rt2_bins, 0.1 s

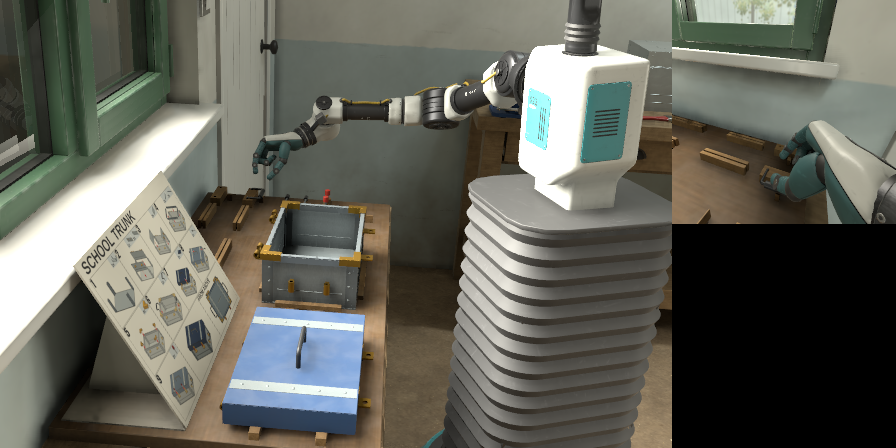R 521 -580 109, 46 44 -77, 88 -33 34, 13, tips 15 27 125, 15 67 126, 6 43 74, -10 40 66, -21 39 59. Base. Camera 897 1317 765, -27 -88 -38, -96 28 4

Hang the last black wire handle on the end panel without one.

0 128 127 124 129 129 129 221 128 128 128 128 128 128 128 128 128 128 128 128 128 128 128 128 128 128
